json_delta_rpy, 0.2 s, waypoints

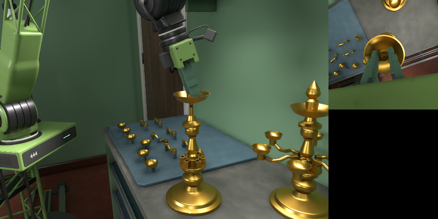R 838 -195 1037, 27 14 -95, 46 -89 0, 23. Base. Camera 937 -797 1170, -27 93 -25, 96 27 -5

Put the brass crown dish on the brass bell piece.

{"arm": {"position": {"x": -0.6, "y": -0.3, "z": -10.2}, "rotation": {"roll": -0.1, "pitch": 0.0, "yaw": 0.8}, "grip": 0.09}}
